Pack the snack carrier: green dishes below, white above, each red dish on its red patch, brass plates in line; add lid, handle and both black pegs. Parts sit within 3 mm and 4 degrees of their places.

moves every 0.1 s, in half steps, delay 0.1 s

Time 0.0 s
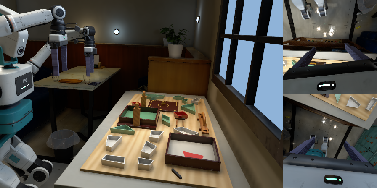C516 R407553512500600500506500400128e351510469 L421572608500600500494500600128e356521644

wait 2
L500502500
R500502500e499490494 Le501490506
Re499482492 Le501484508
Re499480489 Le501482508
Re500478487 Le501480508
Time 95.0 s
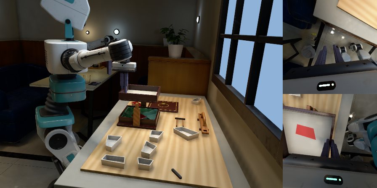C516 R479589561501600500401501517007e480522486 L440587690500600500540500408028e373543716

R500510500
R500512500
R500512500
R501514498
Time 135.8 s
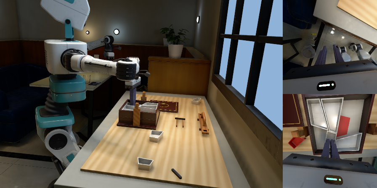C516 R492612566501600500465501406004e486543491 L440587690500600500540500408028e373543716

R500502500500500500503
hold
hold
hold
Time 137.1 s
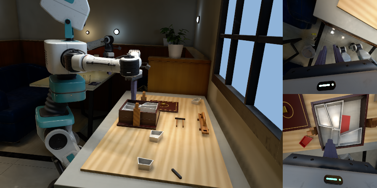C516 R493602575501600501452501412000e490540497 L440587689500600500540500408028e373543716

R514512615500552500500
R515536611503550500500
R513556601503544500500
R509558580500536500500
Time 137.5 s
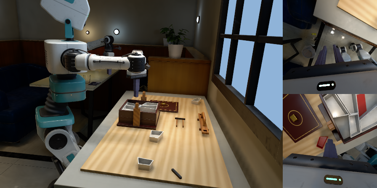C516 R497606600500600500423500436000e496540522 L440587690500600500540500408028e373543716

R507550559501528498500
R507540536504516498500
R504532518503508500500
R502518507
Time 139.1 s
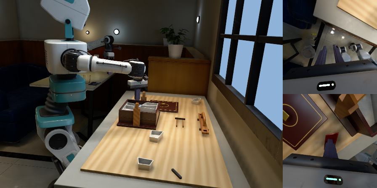C516 R498625612500600499413500450000e496549537 L440587690500600500540500408028e373543716

hold
hold
hold
R500500500
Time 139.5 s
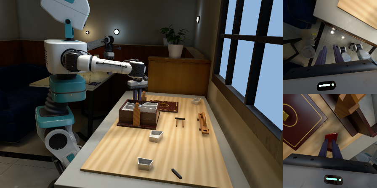C516 R498625612500600500413500450018e496550537 L440587690500600500540500408028e373543716

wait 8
R500498500
R500486500
R500470500500502500500
R501458496500504500500
R500450490500510500500
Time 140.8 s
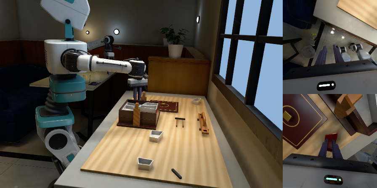C516 R498621612500600500413500451018e496548537 L440587690500600500540500408028e373543716

R502432478500524500500
R504414465500538500500
R506402456500548500500e500446457
R504398452500552500500
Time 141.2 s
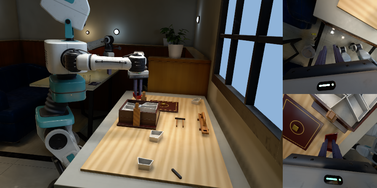C516 R499605606501600500404501471018e497541532 L440587690500600500540500408028e373543716

R503412454500550500500
R504434455499548502500
R506462449499556502500
R507486442500566500500
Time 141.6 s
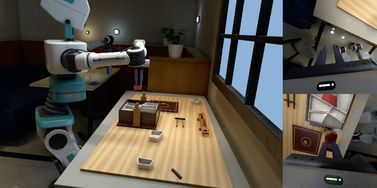C516 R500587596501600500401501510018e496532522 L440587690500600500540500408028e373543716

R507498435500570500500
R507500432499572502500
R506500434499574502500
R506504434500574500500
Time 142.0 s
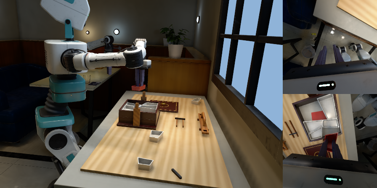C516 R501586581500600500420500560018e493532509 L440587690500600500540500408028e373543716

R506514434500574500500
R509524433500574500500
R509532433500574500500e469510438
R506534434500574500500e467510441
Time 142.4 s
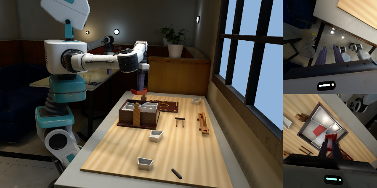C516 R503590566501600501465500594018e488534495 L440587690500600500540500408028e373543716

R507532439499568502500e467512444
R505532445499560502500
R505532458500548500500
R503530470500534500500
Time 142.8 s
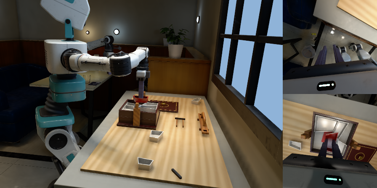C516 R504598554500600500514500599018e481536483 L440587690500600500540500408028e373543716

R502524481500520500500
R500520490500510500500
R500512497
hold
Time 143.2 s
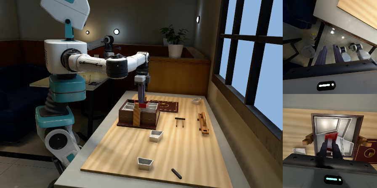C516 R504603550500600501528499596018e478538479 L440587690500600500540500408028e373543716

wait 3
R502500501
R500504500497500500500
R501510498497502500500
R501512498
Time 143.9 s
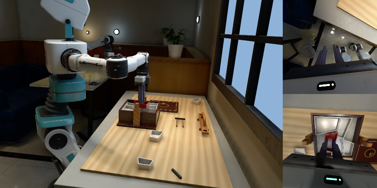C516 R504603550500600500528500596018e478539480 L440587690500600500540500408028e373543716

R500512500
R499512502
R499512502
R500512500
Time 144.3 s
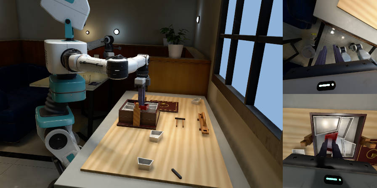C516 R505606550500600500528500596018e478539480 L440587690500600500540500408028e373543716

R500514500
R500516500
R500518500
R500516500
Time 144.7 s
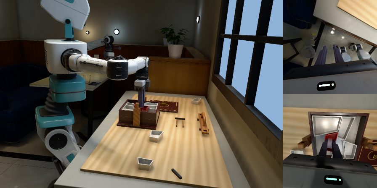C516 R505609550500600500528500596018e478540480 L440587690500600500540500408028e373543716

R500512500500500500491
R500508500
R500504500
hold
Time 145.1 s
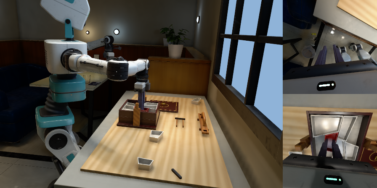C516 R505612550500600499528501596018e478541480 L440587690500600500540500408028e373543716

hold
R500502500
hold
hold
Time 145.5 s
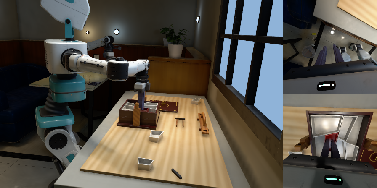C516 R505613550500600499528501596008e478541480 L440587690500600500540500408028e373543716

R500484500
R501468498
R501458496500504500500
R504454488500510500500
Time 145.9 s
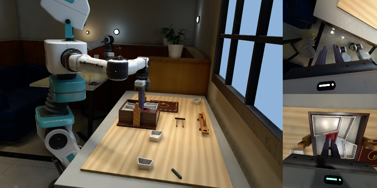C516 R505608550500600500529500596008e478540480 L440587690500600500540500408028e373543716

R512456469500524500500
R518464448500540500503
R525468428500556500503
R528474418500566500503
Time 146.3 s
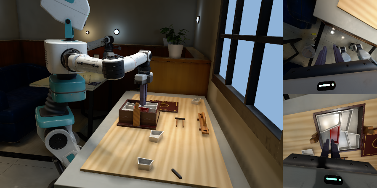C516 R508599541500600500550500587010e474539476 L440587690500600500540500408028e373543716

R529498414500568500495
R530526412500568500500
R531544411500570500500
R531550411500572500500
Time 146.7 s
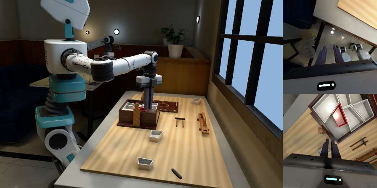C516 R514601522500600501587500549011e465540467 L440587690500600500540500408028e373543716

R532550413498570499500
R529548416498566499500
R524542433498552499500
R518536451500538500500
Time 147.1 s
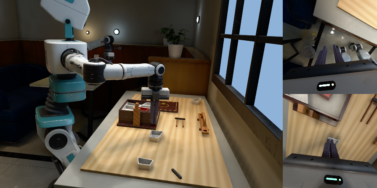C516 R521611503500600500600500499003e458541463 L440587690500600500540500408028e373543716

R510530470500524500500
R505524484498514499500
R502512494
R501504498
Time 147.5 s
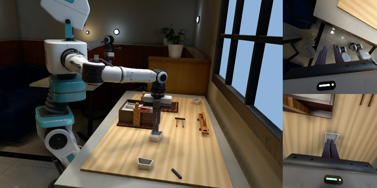C516 R523617497500600500599500483003e457541462 L440587690500600500540500408028e373543716

R500500500
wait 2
R500510500
R499522502
R499526502
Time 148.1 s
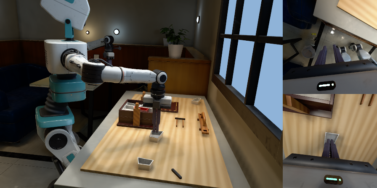C516 R523618497500600500599500483003e457541462 L440587690500600500540500408028e373543716

R500524500
R500522500
R500516500500498500528
R500510500
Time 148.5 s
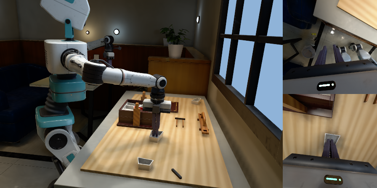C516 R523624497500600500599500483003e457542463 L440587690500600500540500408028e373543716

hold
R500502500
hold
hold
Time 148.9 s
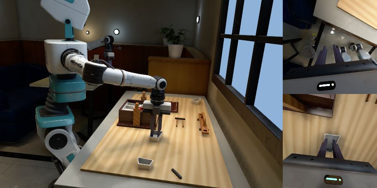C516 R523625497500600500599500484022e458542463 L440587690500600500540500408028e373543716

hold
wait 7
R500486500
R499470502500498500500
R501460506500492500500
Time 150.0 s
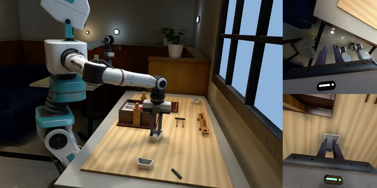C516 R523623497500600500599500484023e458542463 L440587690500600500540500408028e373543716

R500458510500482500500
R499460517500464500500
R499464524500446500500
R498462532500432500500
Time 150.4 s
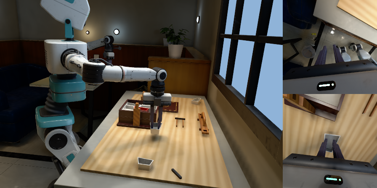C516 R522614500500600500600500505023e457541462 L440587690500600500540500408028e373543716

R497458536500426500500
R496458538500424500500
R496458538500422500500
R496462538500422500500
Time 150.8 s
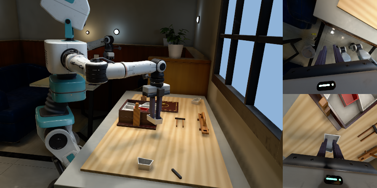C516 R522605508501600500582500558023e460541464 L440587690500600500540500408028e373543716

R496468538500422500500
R496480538500422500500
R496492538500422500500
R497498536500422500500
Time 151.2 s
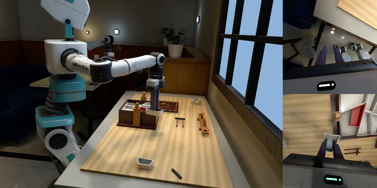C516 R521600516501600500534500594023e464541467 L440587690500600500540500408028e373543716

R497500536500422500500
R496500538500422500500e519494515 Le502500501
R496500538500422500500
R496498538500422500500
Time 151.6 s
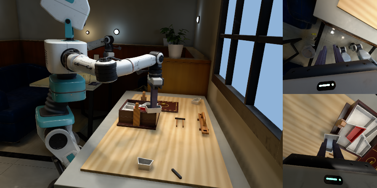C516 R520599524501600500475500597023e468541470 L440587690500600500540500408028e373543716

R495500536500422500500
R497498536500422500500
R497498536500424500500
R496498535502428501500
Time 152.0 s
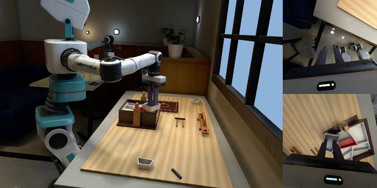C516 R519599533501600500425500566023e472541473 L440587690500600500540500408028e373543716

R497500530500432500500e516494515 Le499500502
R499504524500446500500
R498508519500462500500
R499516512500476500500
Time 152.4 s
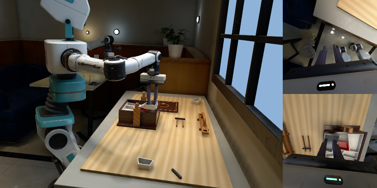C516 R519600539500600500403500526023e476540477 L440587690500600500540500408028e373543716

R499520504500488500500
R499512502
hold
hold
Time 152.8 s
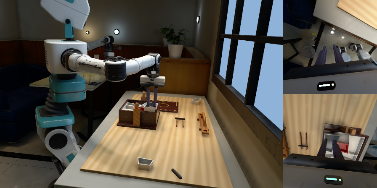C516 R519603540500600500402500518023e477541478 L440587690500600500540500408028e373543716

R500500500
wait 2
R500500500500498500500
R500502500
R500512500
R500520500
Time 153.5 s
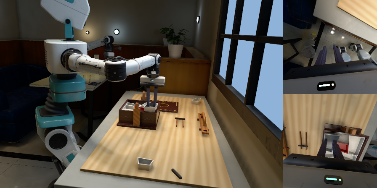C516 R519603540500600500401500517023e476541478 L440587690500600500540500408028e373543716

R500524500
R500524500
R500522500
R500520500
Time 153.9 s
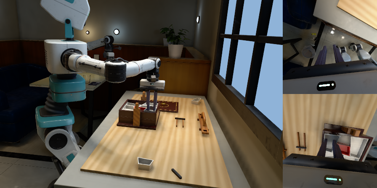C516 R519609540500600500401500517023e476542478 L440587690500600500540500408028e373543716

R500516500
R500512500502500501490
R500508500
hold
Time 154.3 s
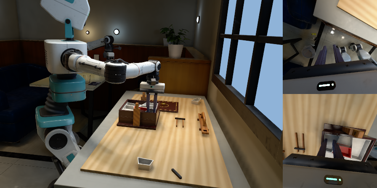C516 R519612540500600501401500517023e476543478 L440587690500600500540500408028e373543716

R500502500500500500496
hold
hold
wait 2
R500484500
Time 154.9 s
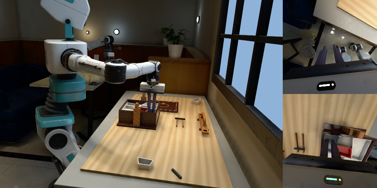C516 R519612540500600501401500517011e476543478 L440587690500600500540500408028e373543716

R500468500500500500503
R500458497500502500500
R500456490500504500500
R498462473500512500500
